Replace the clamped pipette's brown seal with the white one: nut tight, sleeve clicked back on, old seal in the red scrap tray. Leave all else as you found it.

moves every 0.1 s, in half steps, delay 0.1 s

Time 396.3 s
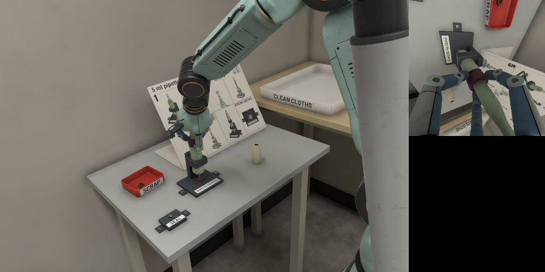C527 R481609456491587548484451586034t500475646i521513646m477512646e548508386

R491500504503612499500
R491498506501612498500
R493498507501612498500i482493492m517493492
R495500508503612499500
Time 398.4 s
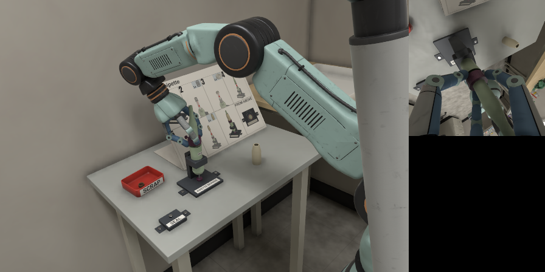C527 R480609457549587494586450490037t500473646i522513647m476513647e517537410

Rt500495500i506504500m496503500
Ri504502499
Rt500498501i502501500
R501500498500496500500
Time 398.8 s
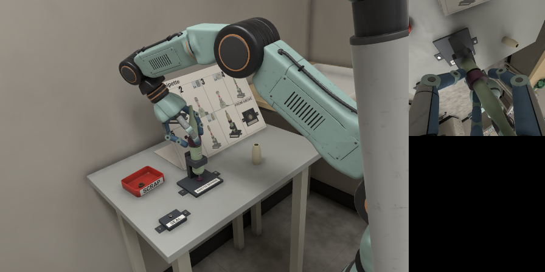C527 R480609457550587494586450490048t500468646i528516647m472516646e517537410

R501500498500474500500
R500500496500448500500
R501500491500422500500
R503498492502404501500
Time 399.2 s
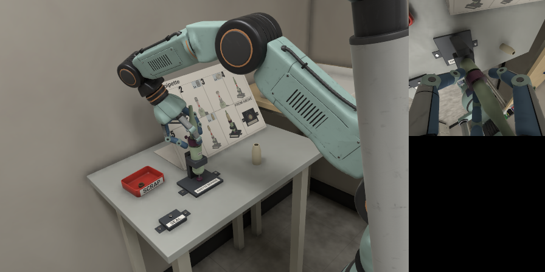C527 R480609457550587504586450508049t500467647i528517647m472516647e518534406

R504498493502394501500
R506498494500392500500
R506500494497392501500
R509500494497390501500
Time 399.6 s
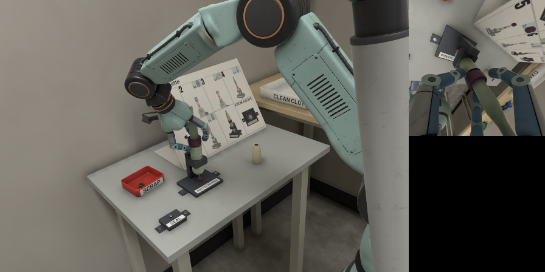C527 R480609457533586538556450566049t500467647i528517647m472516647e529519394

R509500496499390502500
R508500498499394502500
R507500500500414500500
R504500500500432500500
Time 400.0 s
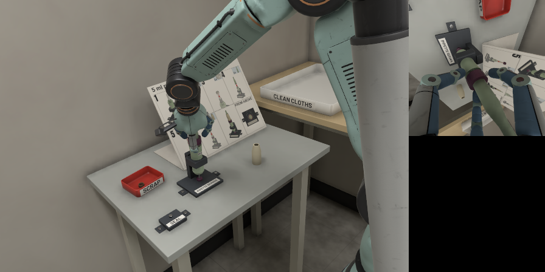C527 R481609456494587549489450586049t500467647i528517647m472516647e547508386

R503500502499440502500
R505500503499442502500
R505500503500446500500
R502500504500450500500
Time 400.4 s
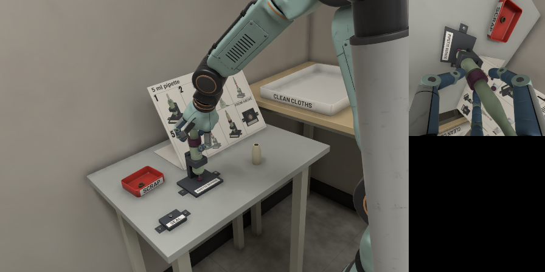C527 R482609456471587541451450571049t500467647i528517647m472516647e554506383

R501500503498452499500
R501500503499450497500
R502500504500444500500
R502500504499434502500
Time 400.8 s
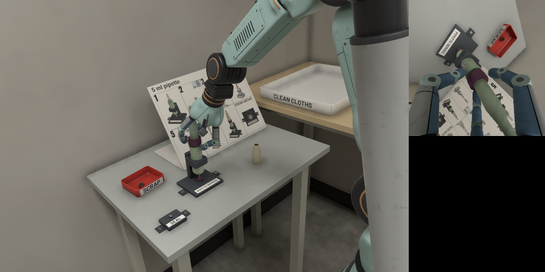C527 R482609456459587527428451548049t500467647i528517647m472516647e554506385

R500500504499430502500
R499500506500418500500
R497500508500402500500
R496500510499392502500
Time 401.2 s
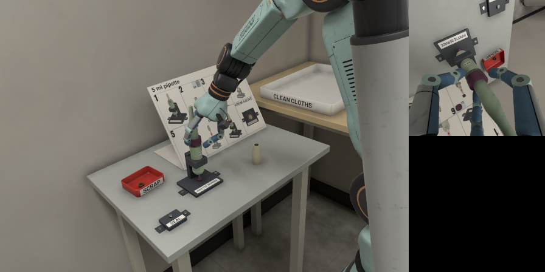C527 R482609457451587502413451504049t500467647i528517647m472516647e551509393

R496502510499388502500
R496502507499388502500
R493500503500390500500
R492500502500392500500
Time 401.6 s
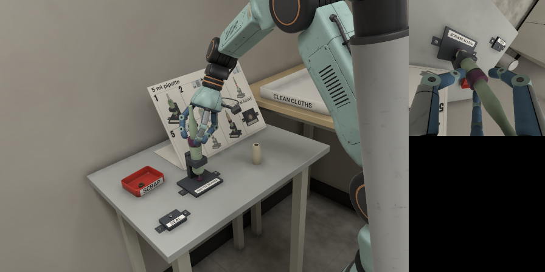C527 R482609458465587464439450439049t500467647i528517647m472516647e543520410

R492502502499398502500
R493502500499414502500
R494500499500432500500
R496500500500458500500
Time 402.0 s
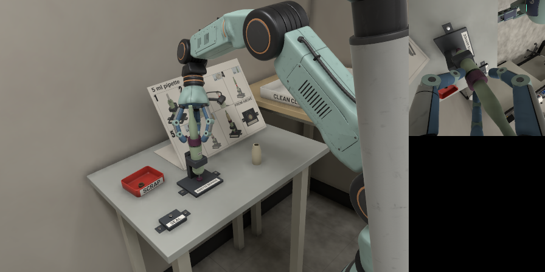C527 R481609458498587450498450413049t500467647i528517647m472516647e531534420

R498500499
hold
hold
hold
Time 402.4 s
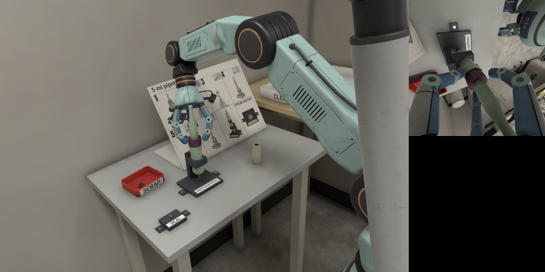C527 R481609458508587451514450415049t500467647i528517647m472516647e528537421

hold
hold
R500502500
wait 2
Rt500502500i499499500m501500500
Rt500505500i496497500m504498500
Rt500505500
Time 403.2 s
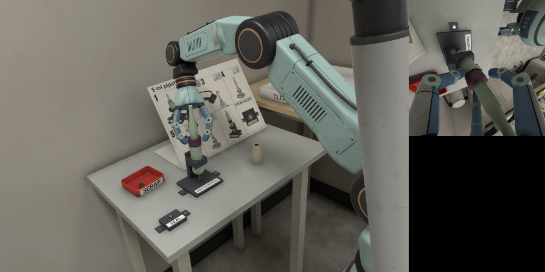C527 R481609457507587451514450414049t500468647i528517647m472516647e528537421

Rt500505500i496497500m504497500
Rt500500499i495498500m504497500
Rt500499499i495498500m504498500
Rt500502500i499500500m501500500
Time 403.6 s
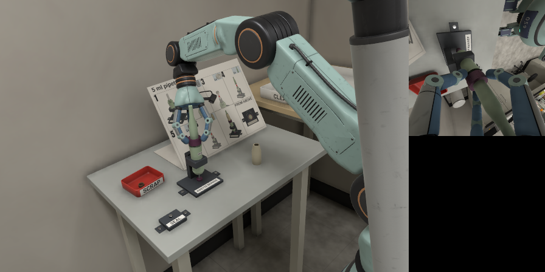C527 R481609458507587451514450414040t500471647i523513647m476513647e528537421

Rt500507499i496497498m504498498
Rt500511497i489494495m511494495
R500500500t500515494i483491491m517491492
Ri483491492
R500500500498514499500t500513495
R503500499499538497500
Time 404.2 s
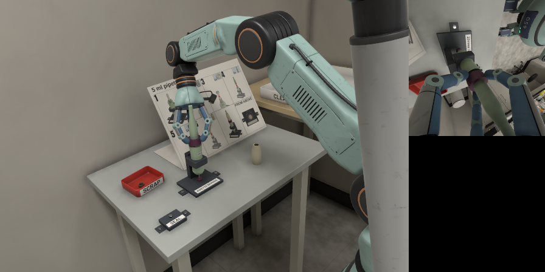C527 R481609458507587451512450414035t500474646i522512646m478513646e528537421

R506500499501564498500i482493492
R508500498500588500500
R509500496500602500500
R508498495500608500500
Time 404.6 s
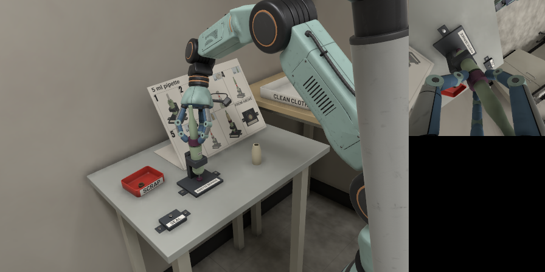C527 R481609458480587454465450420035t500475645i522512646m478513646e535529418

R507498493500610500500
R505498492500612500500
R503500492500608500500
R501500491500610500500
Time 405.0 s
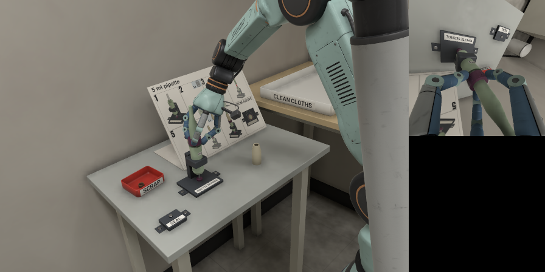C527 R482609457453587484418450472035t500475646i522513646m478513646e547514403

R499500490500598500500
R498500492500580500500i481493492m516492493
R499500494501568498500
R498500496501562498500
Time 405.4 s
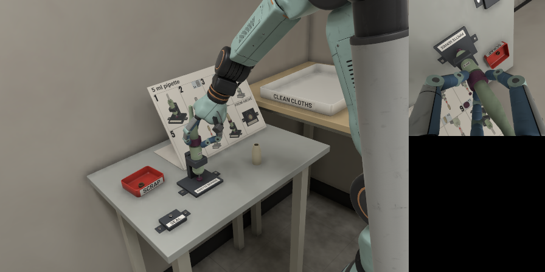C527 R482610456454587518419451531035t500476645i522514646m478514646e553507388

R495498497500556500500t500509497i482493492m517491492
R495498497499552502500
R495500497501550503500i481492491
R495500497502548501500
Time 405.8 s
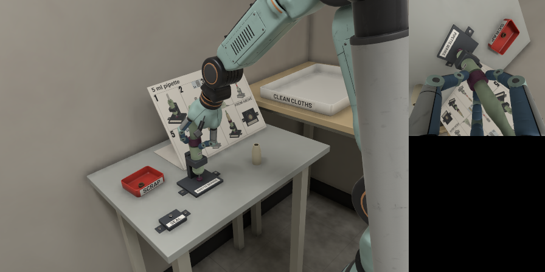C527 R482610456465587535438451561035t500475646i522514646m478513646e554506384

R495500497500554500500
R494500499500560500500t500510496m517493492
R493498500502564501500
R493498500502572501500
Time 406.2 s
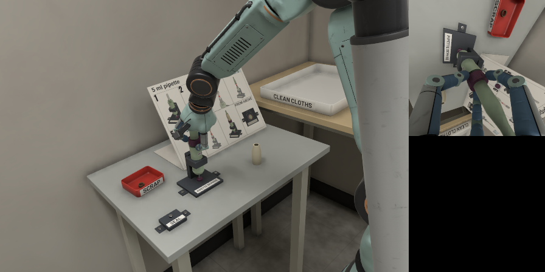C527 R481610456482587546468451581035t500475646i521514646m478514646e552507384

R492500502502588501500
R491500504503604499500
R491498506501610498500
R493498507503612499500i481493492m518493492
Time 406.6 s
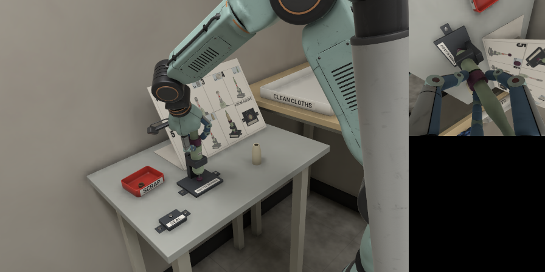C527 R480610456516587547526450583035t500475646i521513646m478513646e540512389

R493500507503614499500
R495500508501612498500
R496500510501606498500
R499500509501598498500
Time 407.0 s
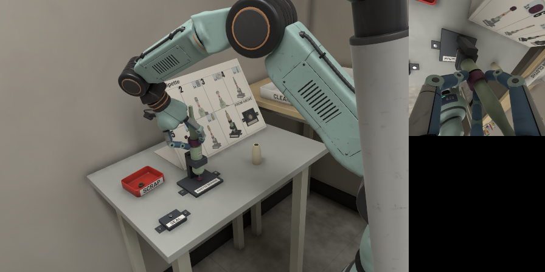C527 R480610456546587520579450535035t500475645i521514646m478513646e523526400

R500500507501580498500t500510497m518494493
R501500506500556500500
R502498504498528499500
Ri481493492m519493492
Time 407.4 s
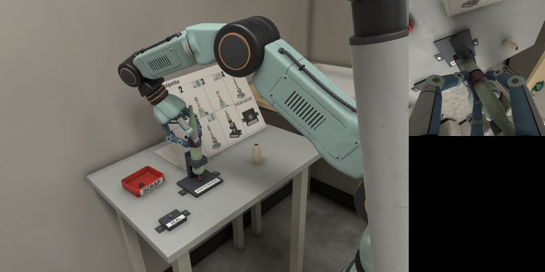C527 R480610457549587495586450491035t500476646i521514647m478514647e517537409

Rm520493491
hold
Rt500506498i486495494m514495494
Rt500502500i496499499m504498499
Rt500499500i501501500m499501500
Rt500497500i503502500m497502500
R502500501498502499500t500495500i505503500m496503500
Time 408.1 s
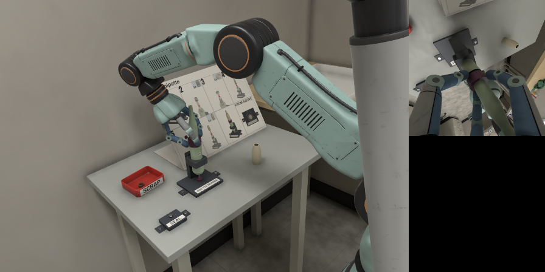C527 R480609457550587495586450490038t500474646i523515647m476515647e517538410

Rt500494500i505502500m496502500
Rt500494501
Rt500498501m499500500
R501500498500494500500
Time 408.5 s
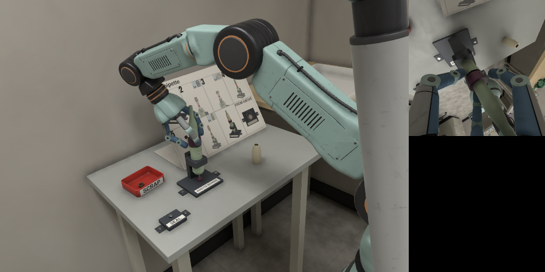C527 R480609457550586494586450490049t500467647i527517647m472517647e517538410

R500500496500474500500t500501500i501499500
R499500494500448500500
R500498493500422500500
R503500492500404500500
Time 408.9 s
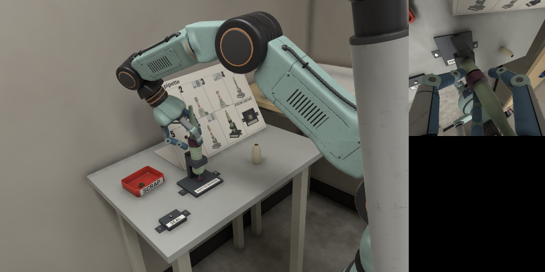C527 R480610457550586508585450514049t500468647i528516647m472517647e518534407

R505498492499396502500
R507498493499392502500
R509498494500388500500
R508500495500390500500
